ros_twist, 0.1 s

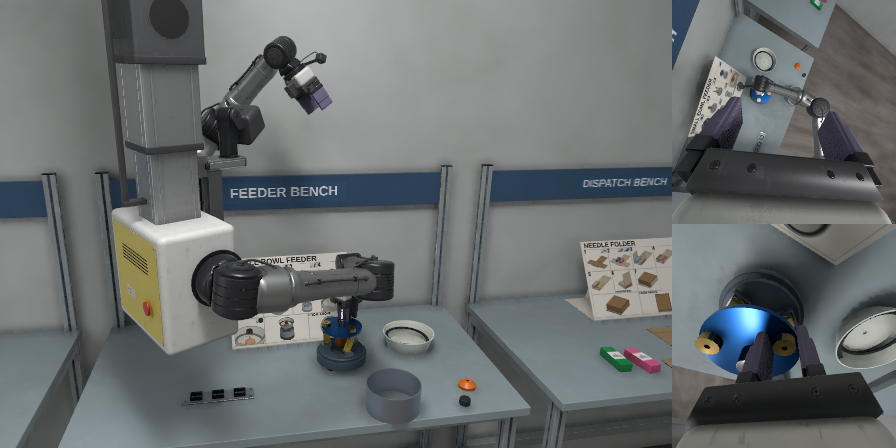R 567 6 139, 0 0 -100, 99 15 0, 31. L 470 45 803, 50 -32 -80, -27 -94 20, 94. Base. Camera -470 -1156 922, 62 73 -29, 77 -64 2

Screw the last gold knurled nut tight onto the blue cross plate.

right_twist: {linear: {x: -0.005, y: -0.003, z: -0.004}, angular: {x: -0.02, y: 0.00, z: 2.10}}
right_gripper: {position: 0.037}
left_twist: {linear: {x: 0.000, y: 0.000, z: 0.000}, angular: {x: 0.00, y: 0.00, z: 0.00}}
left_gripper: {position: 0.094}
cmd_vel: {linear: {x: 0.000, y: 0.000}, angular: {z: 0.00}}
